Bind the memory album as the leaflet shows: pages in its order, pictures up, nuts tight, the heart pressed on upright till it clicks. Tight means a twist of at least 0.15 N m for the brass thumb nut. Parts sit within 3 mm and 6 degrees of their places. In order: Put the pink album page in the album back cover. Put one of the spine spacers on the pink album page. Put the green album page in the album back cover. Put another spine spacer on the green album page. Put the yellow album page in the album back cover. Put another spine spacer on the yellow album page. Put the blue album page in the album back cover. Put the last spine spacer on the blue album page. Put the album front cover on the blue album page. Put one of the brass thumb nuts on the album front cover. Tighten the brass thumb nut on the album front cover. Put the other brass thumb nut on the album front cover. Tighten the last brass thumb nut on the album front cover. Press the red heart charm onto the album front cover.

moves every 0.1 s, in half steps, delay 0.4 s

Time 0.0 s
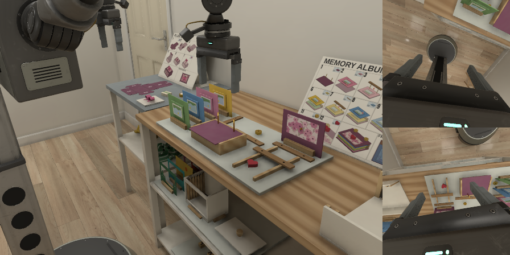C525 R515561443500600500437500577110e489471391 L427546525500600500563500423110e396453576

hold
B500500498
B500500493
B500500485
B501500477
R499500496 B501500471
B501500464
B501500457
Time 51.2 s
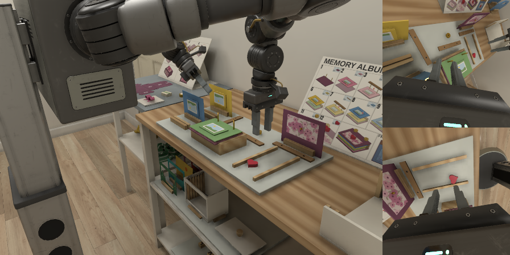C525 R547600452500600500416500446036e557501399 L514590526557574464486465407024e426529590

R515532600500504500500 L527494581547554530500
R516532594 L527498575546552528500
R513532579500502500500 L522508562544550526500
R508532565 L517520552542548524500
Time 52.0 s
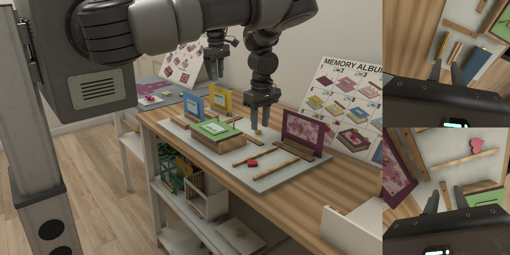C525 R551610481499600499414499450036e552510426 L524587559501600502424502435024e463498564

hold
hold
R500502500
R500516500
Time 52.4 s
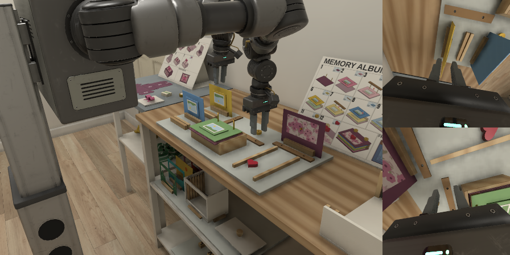C525 R552616485500600500413500450036e550516433 L525593562494599514416503446024e472501553

R498532500e497516510
R498538500
R498536500
R500528500 L500500500
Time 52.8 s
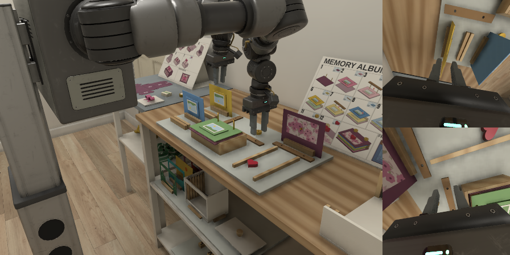C525 R552617485500600500413500450036e550516432 L525593562495599514416503446024e472501553

R500520500
R500510500
R500504500
R500502500
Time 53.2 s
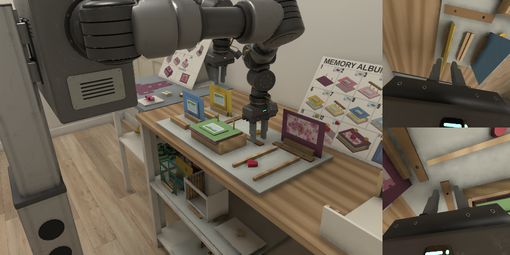C525 R552624486500600500413500450036e549520434 L525593562495599514416503446024e472501553

R500502500500500500464
hold
hold
hold
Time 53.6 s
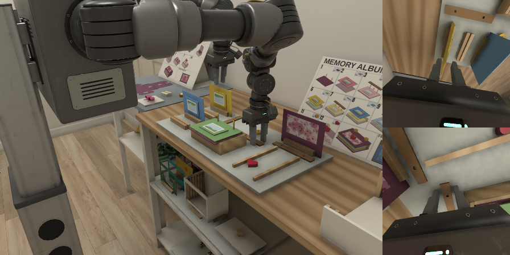C525 R552627486500600500413500450036e548523435 L525593562495599514416503446024e472501553

hold
hold
hold
hold
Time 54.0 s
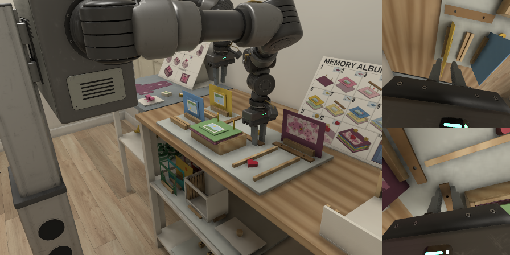C525 R552627486500600500413500450021e548523435 L525593562495599514416503446024e472501553

R500484500
R498468500
R496454500
R490446497
R476440498
R460436498500498502500e501450494
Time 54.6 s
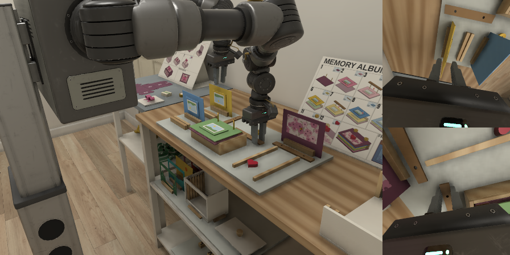C525 R552625486500600500413500450021e549522434 L525593562495599514416503446024e472501553

R448434499498496502500
R442436501
R441446505500496500500
R447464505
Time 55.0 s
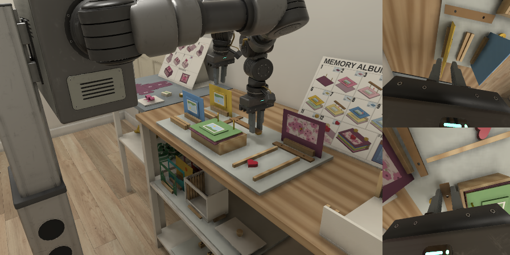C525 R548613485500600501413500450021e550515432 L525593562495599514416503446024e472501553

R464492503
R482514502
R494516501
hold
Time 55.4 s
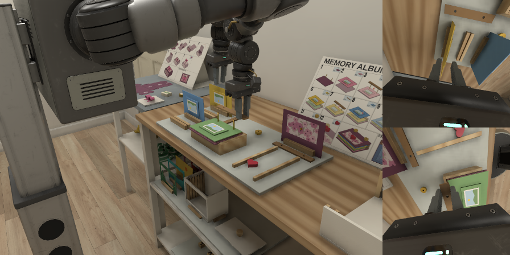C525 R536601486500600500415501448021e549505432 L525593562495599514416503446024e472501553

R498500500500498500500
hold
hold
hold
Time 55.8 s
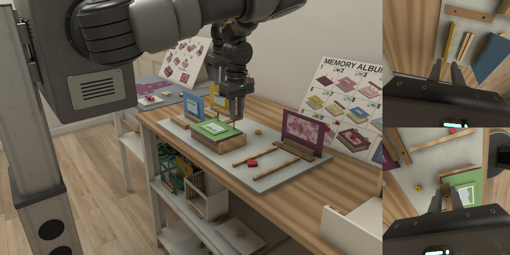C525 R533602486500600500415500448021e548505434 L525593562495599514416503446024e472501553

R502500500
R502504500
R502506500
R502508500
R500508500
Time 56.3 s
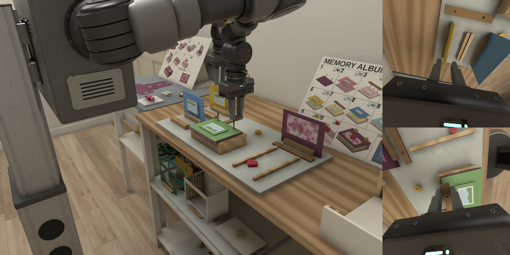C525 R533602486500600500415500447021e548505434 L525593562495599514416503446024e472501553

R500510500
R500510500
R500510500
R500510500
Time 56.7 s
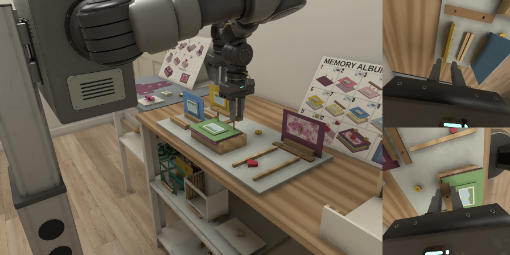C525 R533603486500600500415500447021e548506434 L525593562495599514416503446024e472501553

R500510498
R500510500
R500510500
R500510500
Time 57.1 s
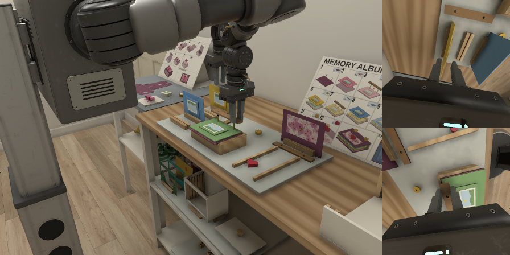C525 R533605486500600500415500447021e548508434 L525593562495599514416503446024e472501553

R500510500
R498510500
R498512500
R500510500
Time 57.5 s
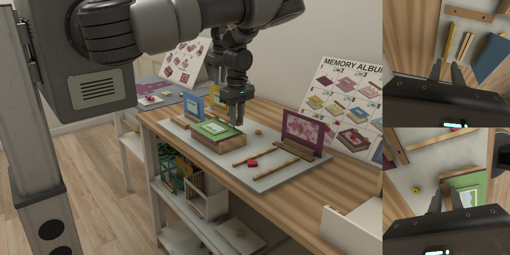C525 R533608486500600500415500447021e548510435 L525593562495599514416503446024e472501553

R500510500
R500510500
R500510500
R500508500
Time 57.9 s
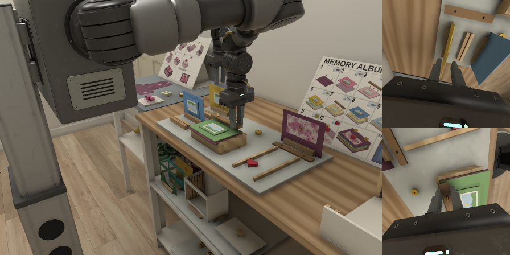C525 R533610486500600500415500447021e548511435 L525593562495599514416503446024e472501553

R500506500
hold
hold
hold
